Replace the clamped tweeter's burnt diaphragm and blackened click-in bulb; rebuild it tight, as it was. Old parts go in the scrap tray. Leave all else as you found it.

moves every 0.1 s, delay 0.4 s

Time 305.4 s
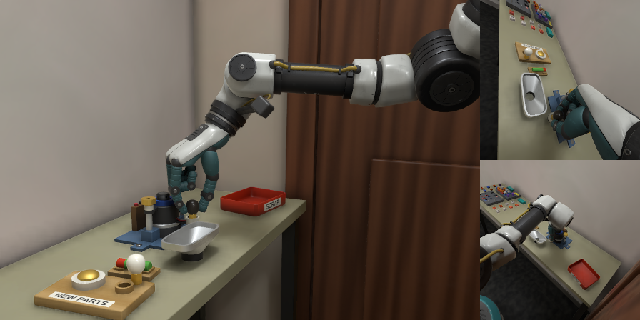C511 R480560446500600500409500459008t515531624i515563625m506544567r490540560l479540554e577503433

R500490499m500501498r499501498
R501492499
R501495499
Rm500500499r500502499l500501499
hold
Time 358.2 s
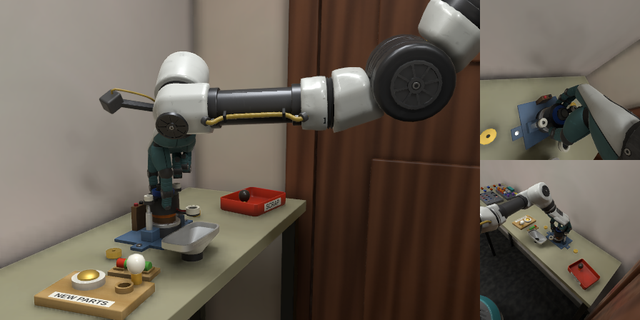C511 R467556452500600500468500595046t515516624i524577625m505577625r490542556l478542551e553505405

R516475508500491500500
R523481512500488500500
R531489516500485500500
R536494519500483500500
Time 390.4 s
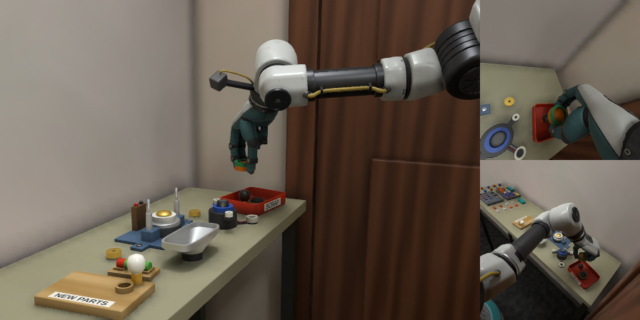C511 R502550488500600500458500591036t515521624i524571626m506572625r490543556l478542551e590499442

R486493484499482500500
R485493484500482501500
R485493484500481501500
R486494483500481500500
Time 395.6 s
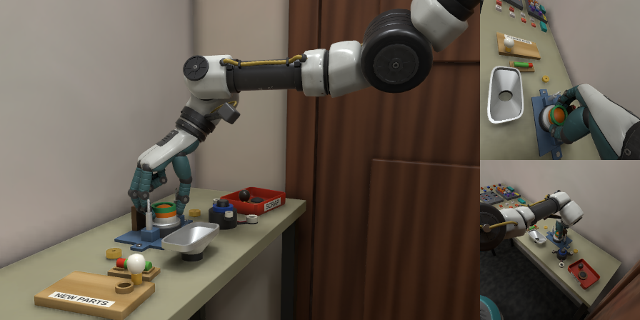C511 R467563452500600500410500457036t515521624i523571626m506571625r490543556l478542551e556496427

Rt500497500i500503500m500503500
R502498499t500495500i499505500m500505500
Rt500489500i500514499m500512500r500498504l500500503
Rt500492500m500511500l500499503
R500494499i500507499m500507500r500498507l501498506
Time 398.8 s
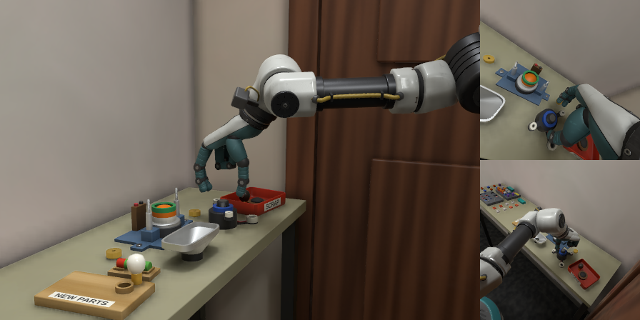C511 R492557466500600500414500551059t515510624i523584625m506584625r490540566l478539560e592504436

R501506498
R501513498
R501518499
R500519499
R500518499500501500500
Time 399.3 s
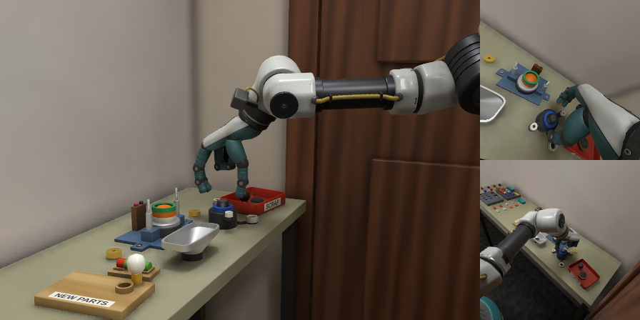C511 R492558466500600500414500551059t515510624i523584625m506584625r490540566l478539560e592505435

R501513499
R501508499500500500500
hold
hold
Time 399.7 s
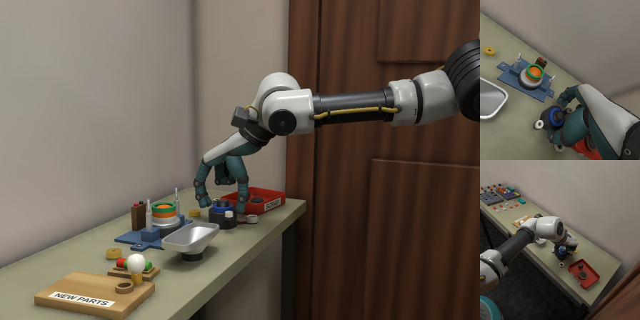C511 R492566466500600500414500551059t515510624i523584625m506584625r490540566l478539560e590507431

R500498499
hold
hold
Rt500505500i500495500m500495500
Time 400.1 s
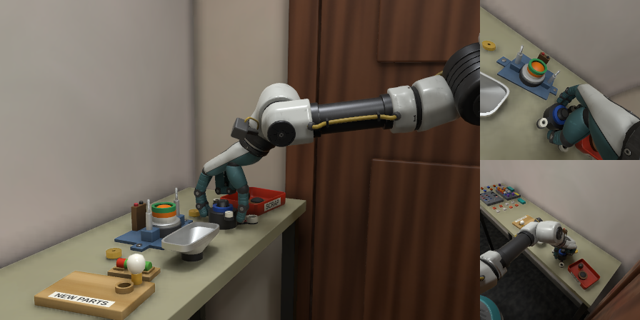C511 R492568466500600500414500551059t515510624i523584625m506584625r490540566l478539560e590508430

hold
Rt500505500i500495500m500495500
Rt500504500i500495500m500495500
Rt500499500i500495500m500495500
Rt500501500i501500500m500499500
Rt501512499i500497500m500496499r500500499l500501499
Rt502524496i499493499m500492497r500500497l501500497
Rt502529494i498487498m500488496
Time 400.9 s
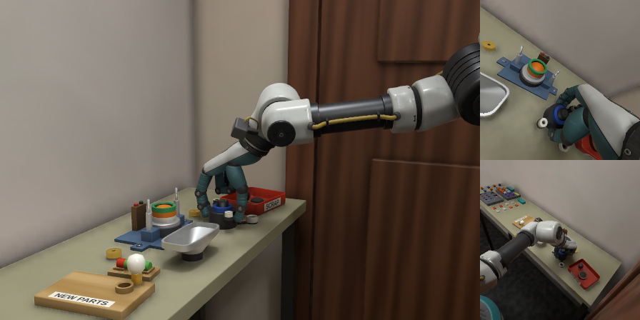C511 R492568466500600500414500551049t515514624i524578625m506578626r490540566l478539560e590508430

Rt501526494r500500497l501501497
Rt501527494i499484497m500485496r500500497l501501497
hold
Rr500500497l500500498
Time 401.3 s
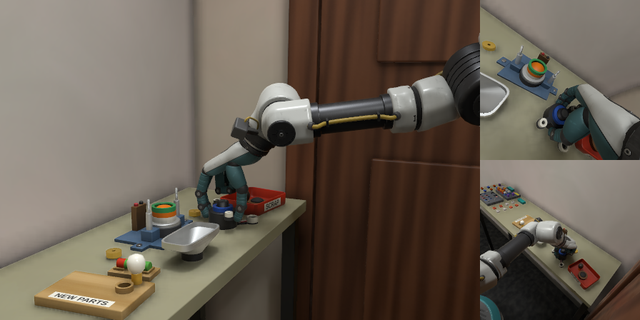C511 R492568466500600500414500551047t516516624i524578625m506578625r490540564l479539558e590508430

hold
Ri498486497r500501497l500500498
R500498499
R500495499
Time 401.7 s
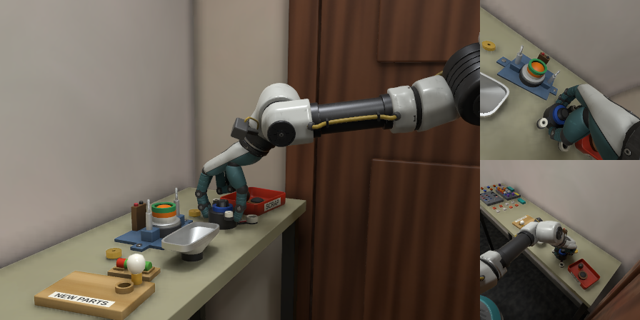C511 R492568466500600500414500551046t515516624i524577625m507577625r490540561l479540555e590508430

R500491499r500501498l500501498
R500485499501501500500
R500480499501503500500
R500471499500508500500t503528493i498486498r499501499l500501499
R500465499500513500500
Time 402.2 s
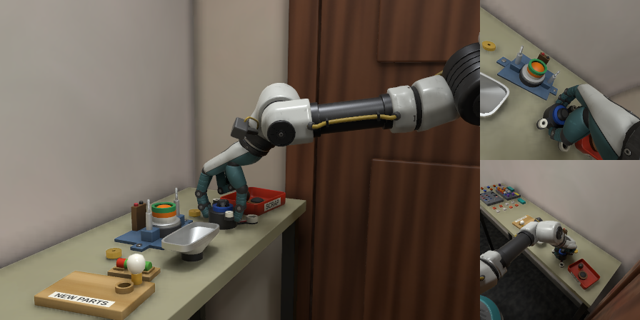C511 R492568466500600499414500551046t515516624i524576625m507577625r490541558l479540553e590508431

R499460498500515499500
R496460496500516499500
R490465493500515500500
R483472489500514500500
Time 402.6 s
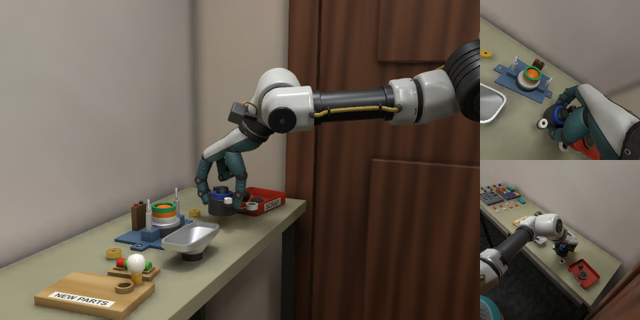C511 R492559466500600500418500558046t515516624i524577625m507577625r490542556l478541551e591506433

R474483485500514500500
R468491482500515500500
R464497479500516500500
R464501478500516499500
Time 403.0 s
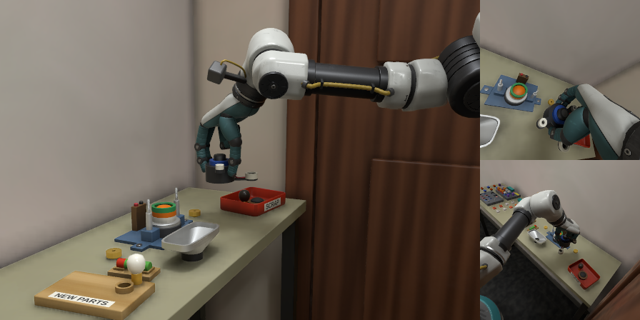C511 R489544465500600500433500574046t516516624i524577625m507577625r490542556l478542551e584506431

R470508481501515499500
R477515485501513500500
R487521491500510501500
R493522495500507501500
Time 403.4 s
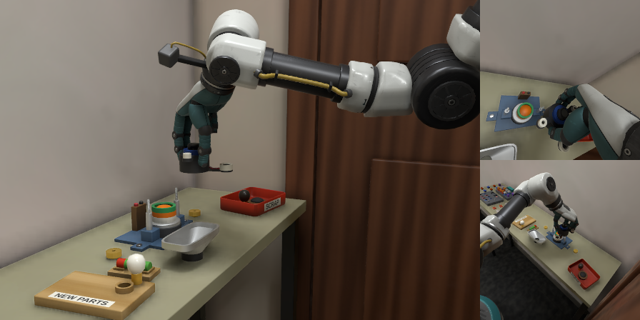C511 R476541457500600500451500587046t516516624i524577625m507577625r490542556l478542551e563508414

R498517498
R500511498
hold
hold
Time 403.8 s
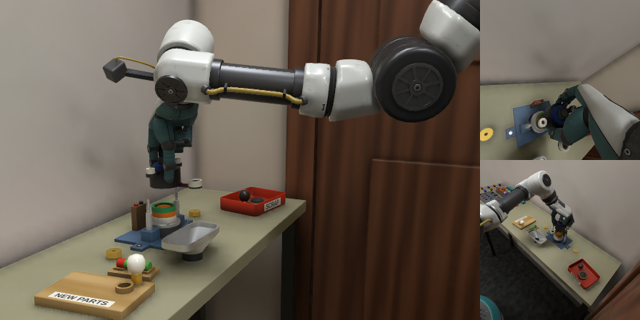C511 R467549452500600500467500594046t516516624i524577625m507577625r490542556l478542551e553505406

R501498499
hold
hold
hold
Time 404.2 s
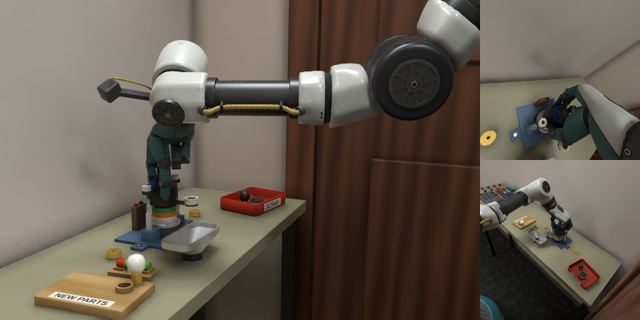C511 R467553452500600500468500595046t516516624i524577625m507577625r490542556l478542551e553505405

hold
hold
R502497500
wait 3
R502500499
R502502499
R502503499
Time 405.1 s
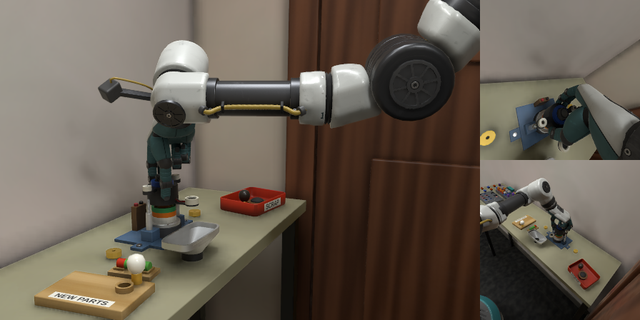C511 R467553452500600500468500595046t516516624i524577625m507577625r490542556l478542551e553505405

R501503499
R501503499
R501502499
R501501499
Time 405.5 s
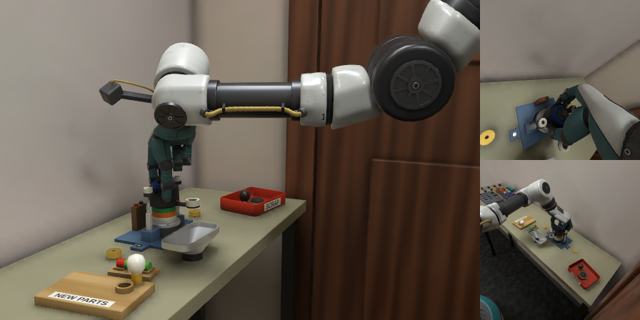C511 R467554452500600500468500595046t516516624i524577625m507577625r490542556l478542551e553505405

R501500499
R501500499
hold
hold
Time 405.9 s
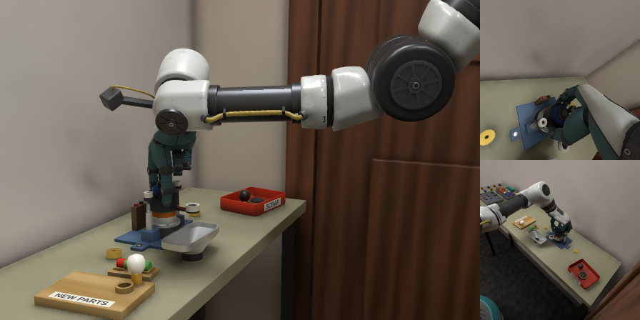C511 R467556452500600500468500595046t516516624i524577625m507577625r490542556l478542551e553505405

hold
hold
hold
hold
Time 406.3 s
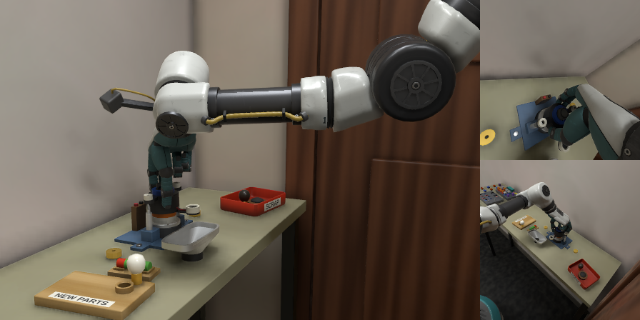C511 R467557452500600500468500595046t516516624i524577625m507577625r490542556l478542551e553505405

R502498499
hold
R501499499
R501499499
R501499499
R501500499
R501501499
R500502499
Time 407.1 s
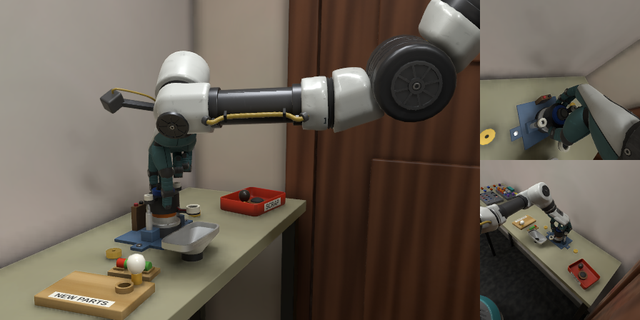C511 R467557452500600500468500595046t516516624i524577625m507577625r490542556l478542551e553505404

R500502499t501528493m499486497r500501500
R501503499
R501503499
R501503499
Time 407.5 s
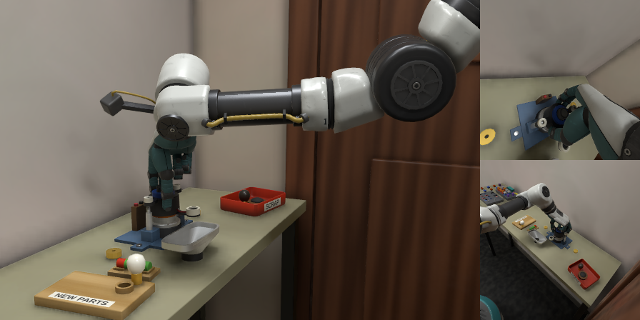C511 R467558452500600500468500595046t516516624i524577625m507577625r490542556l478542551e553505404

R501503500
R501502500
hold
R501498499
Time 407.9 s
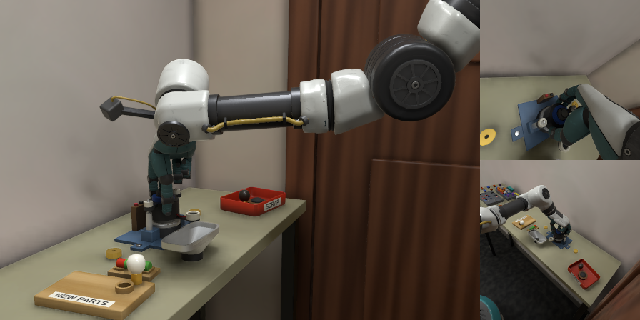C511 R467560452500600500468500595046t515516624i524577625m506577626r490543556l478542551e552505404

hold
hold
hold
hold
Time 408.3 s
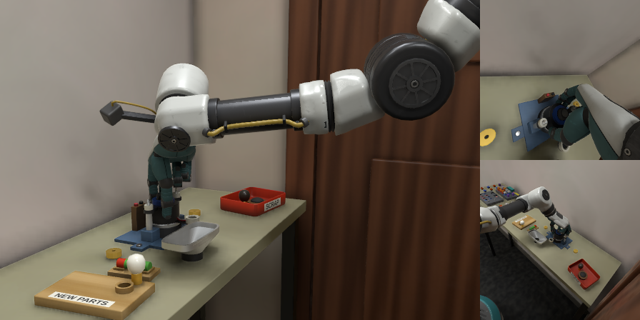C511 R467561452500600500468500595046t515516624i524577625m506577626r490543556l478542551e552505404

hold
Rt501520496i499490498m500490497
R502497499t500506500i500497500m500497500
Rt500499500i500501500m500501500
Rt500497500i500504500m500503500
Rt500495500i500505500m500505500
R501497499t500494500i500507500m500507500r500500503l500499501
R501492499t500496500i500503500m500504500r500499504l501498505
R501486499t500499500r500498507l500498504
R501477500r500499504l501499506
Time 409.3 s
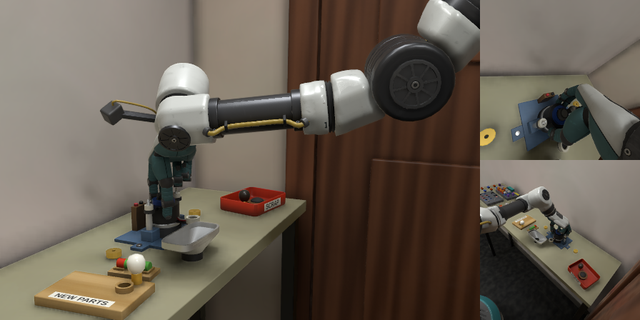C511 R467561452500600500468500595051t515513624i524580626m506580626r490543556l478542551e553505404

R501472499t500501500m500499500r500500503
R501474499r500500502l501500504
R501482499r500500502l500500502
R501490499
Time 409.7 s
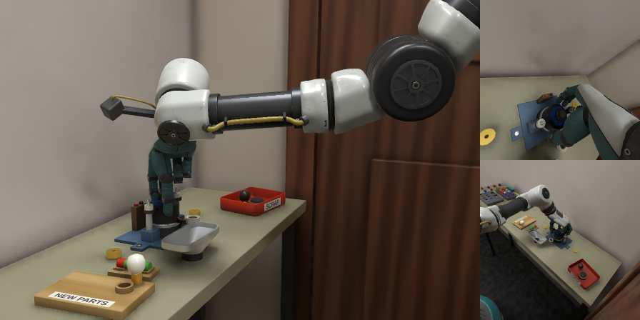C511 R467558452500600500468500595060t515509624i524584626m506585626r490541561l478540555e553505405

Rr500499501l500500501
Rr500499501
hold
Rr500499501
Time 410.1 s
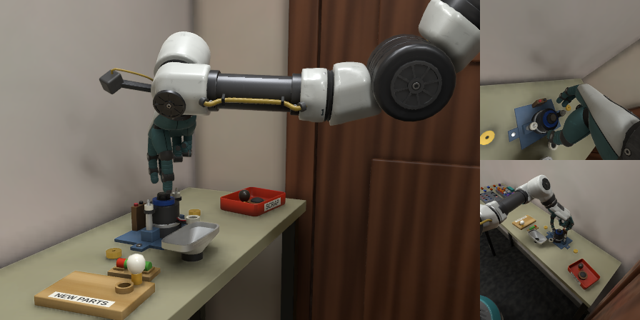C511 R467549452500600500468500595059t515510624i524584626m506584626r490541564l479539559e553505406

Rr500500501
hold
Ri499501500m500499499
Rt500495501i498506501m499487494
Rt500487500i495514500m499470480
Rt500481499i494519499m500464462
Rt500483498i493515498m501474460
hold
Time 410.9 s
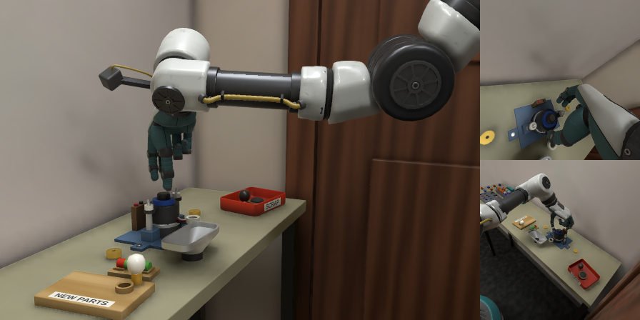C511 R467549452500600500468500595059t515509625i523585626m506580624r490540566l479539560e553505406

Rm501497488
Rm500499494
Ri500502499m500500495
R501496500500499500500t500511501i500488501
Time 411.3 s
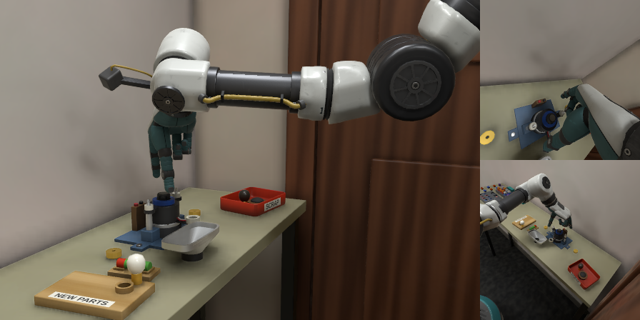C511 R467549452500600500468500595071t515489623i516604624m506544581r490540566l479539560e553505406

R502492502500498500500
R505489511500497500500t500515501i500489500
R510489523500495500500t500512500i500491499
R514491535500493500500t500513500i500489500
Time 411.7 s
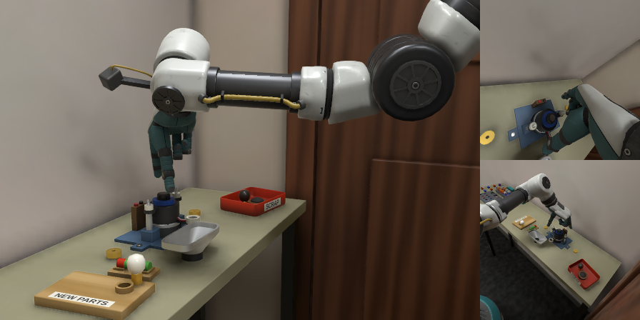C511 R467549452500600500468500595067t515490624i515601625m506543575r490540566l479539560e553505406

R517494542500491500500t500513500i500488500
R518499543500491500500t500512500i500488500
R516505540500492500500t500510500i500489500
R513515532501492500500t500508500i500495500
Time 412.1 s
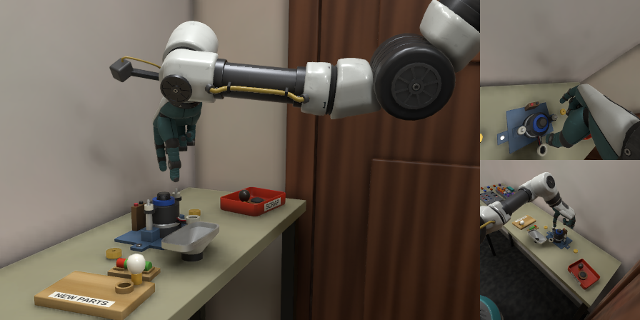C511 R471545461500600500461500592042t515507624i515585625m506544574r490540566l479539560e557505413

R509527521501492501500t500502500i500496500
R506534510500493501500t500503500
R503536504500493500500i500495499
R501531500500495500500t501511498i501487498m500500498r500500498l500500498
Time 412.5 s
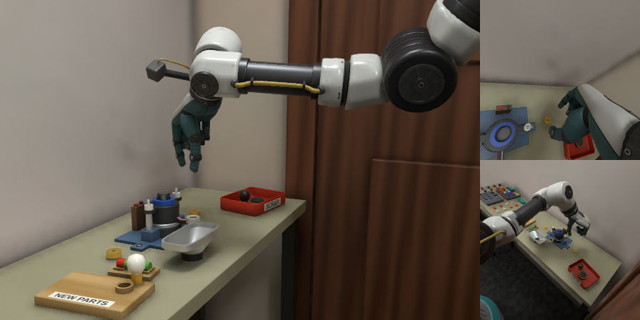C511 R477548478501600500450500587023t515520624i515572626m506543574r490540566l479539560e564502426

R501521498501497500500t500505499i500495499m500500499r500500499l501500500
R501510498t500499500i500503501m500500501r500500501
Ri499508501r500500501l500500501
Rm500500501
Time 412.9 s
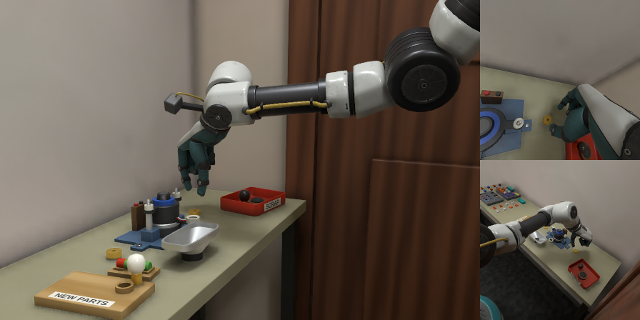C511 R478563481501600500442501581016t515524624i516567625m506543574r490540566l479539559e564503425

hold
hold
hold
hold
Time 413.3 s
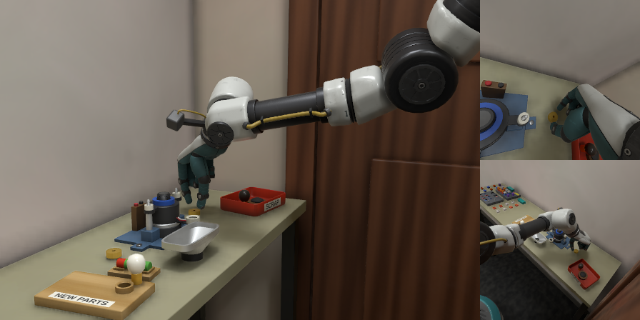C511 R478566481500600500441500581018t515524624i515570625m506543575r490540566l479539560e563503424

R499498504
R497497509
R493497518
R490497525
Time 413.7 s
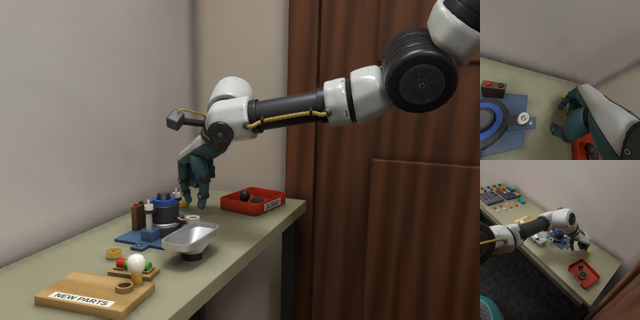C511 R478566481500600500441500581019t515523624i515570625m506543574r490540566l478539560e563503424

R491497523
R494498515
R497498509
R500497504500500501500e472469500
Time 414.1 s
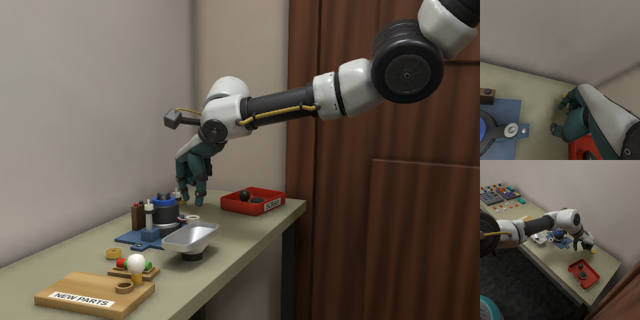C511 R475566488501600500441500581019t515523624i515570625m506543574r490540566l478539560e554497425

Re485482500
hold
R503497497
hold
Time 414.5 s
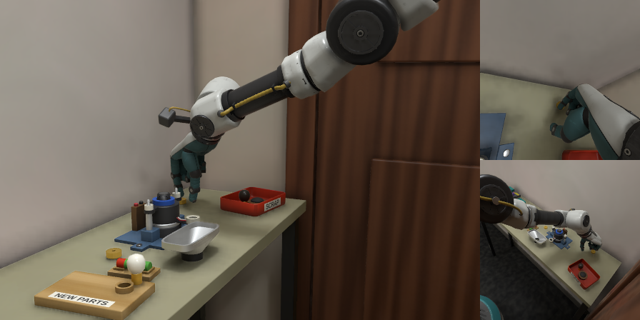C511 R472566493500600500441500581019t515523624i515570625m506543574r490540566l478539560e541484425

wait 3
R503497498
Re497495500
hold
R503496497 B501499500
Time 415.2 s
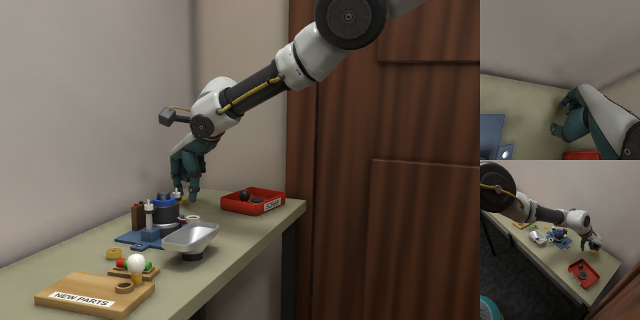C511 R472566493500600500441500581019t515523624i515570625m506543574r490540566l478539560e540482424

hold
hold
R503498498 B501500500
hold
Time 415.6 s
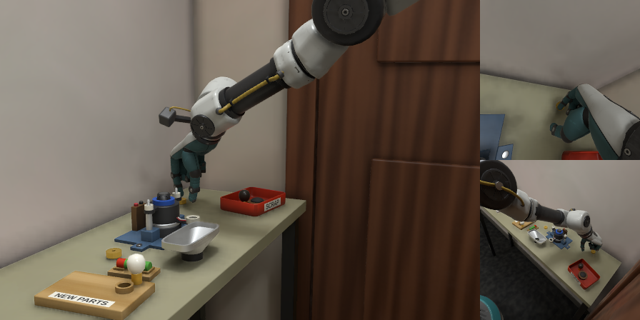C511 R473566493500600500441500581019t515523624i515570625m506543574r490540566l478539560e538479424

hold
hold
hold
hold
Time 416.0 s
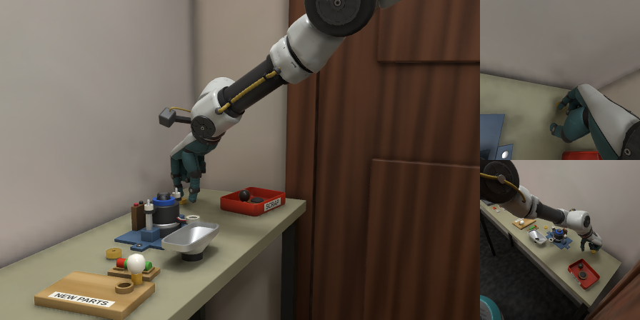C511 R472567494500600500441500581019t515523624i515570625m506543574r490540566l478539560e536478425

R503497499
R504497501500501500500
R505496503501502500500
R506496504501503500500e510511503
R507495505501504500500e514515503
R509495505500504500500e518519504
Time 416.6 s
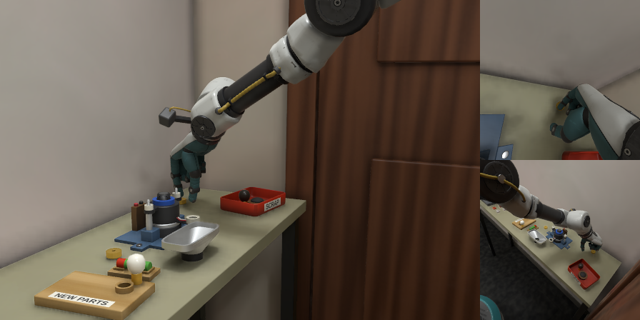C511 R472567494500600500441500581019t515523624i515570625m506543574r490540566l478539560e537479425

R509494504500504501500e519518505
R510493502501504501500e520518505
R511492500501504500500e520516505
R511492498500504500500e520515505
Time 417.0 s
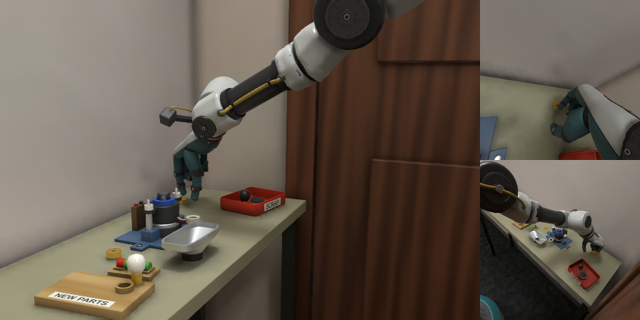C511 R474566497500600501445499584019t515523624i515570625m506543574r490540566l478539560e542485426

R511492496
R510492494500502500500
R510492493500502500500
R509493491499502500500
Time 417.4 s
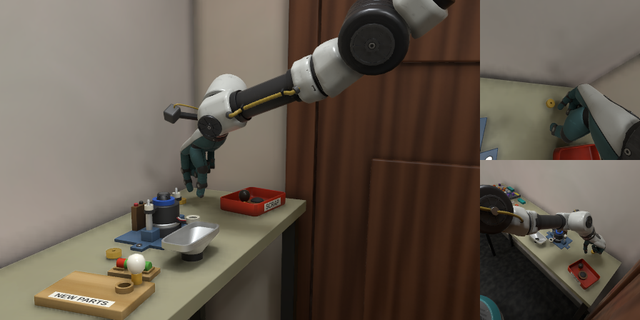C511 R478564498500600501450499587019t515523624i515570625m506543574r490540566l478539560e552493428

R509494491
R507494492499501500500
R506495494
R503496496
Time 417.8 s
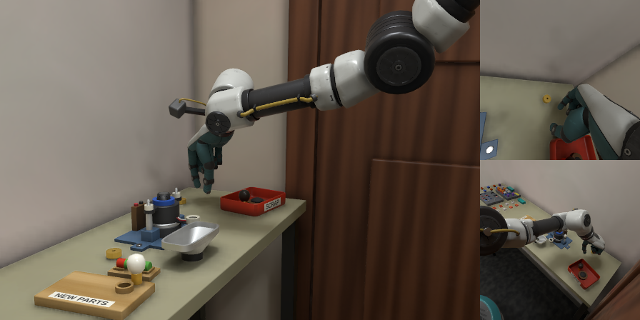C511 R481562496500600501453499588019t515523624i515570625m506543574r490540566l478539560e561498430

hold
hold
B501499500
B507496500
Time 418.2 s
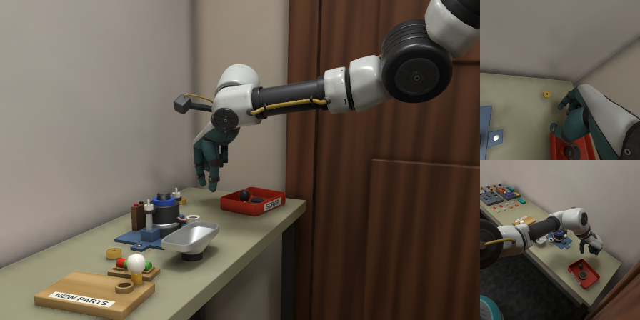C511 R484561493500600500454500589019t515523624i515570625m506543574r490540566l478539560e565500430

B518489500
R499500500 B528483500
R495503502500500499500 B532480500
R496502501 B529482500
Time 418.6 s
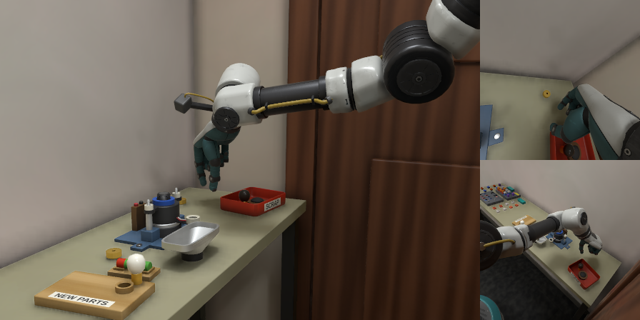C511 R483560493499600500454500589019t515523624i515570625m506543574r490540566l478539560e564500431

B520487500
hold
hold
hold
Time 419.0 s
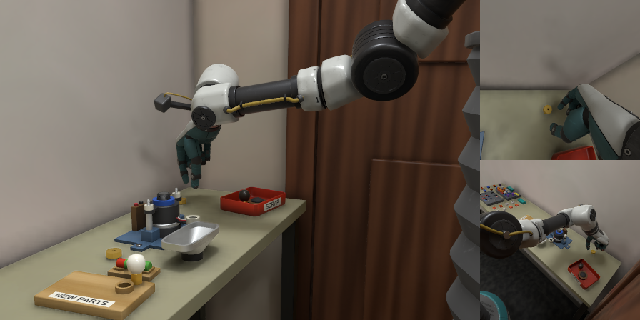C511 R470561502500600500454500589019t515523624i515570625m506543574r490540566l478539560e551500438

hold
hold
hold
hold
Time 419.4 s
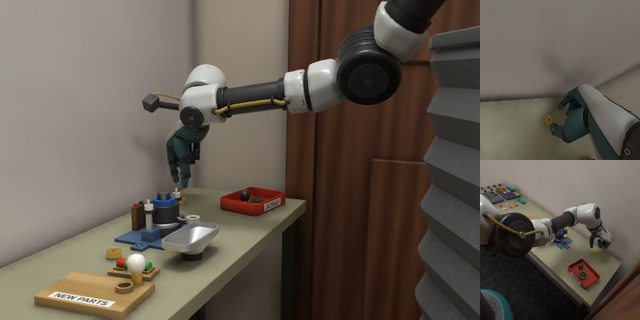C511 R470560502500600500454500589019t515523624i515570625m506543574r490540566l478539560e552501440

hold
hold
hold
R502500499
